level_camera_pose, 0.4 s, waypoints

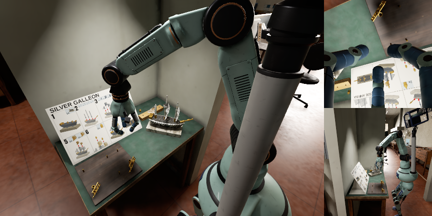R -133 474 482, 3 100 -2, -99 3 12, 31, tips 0 -24 146, 21 12 146, -20 12 146. Base. Camera 705, 3 60 80, 100 -5 0
R467618370503600498401503512031t500500500i500500500m500500500 B500500500

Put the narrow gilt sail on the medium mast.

R448635344502600499402502519031m500499500
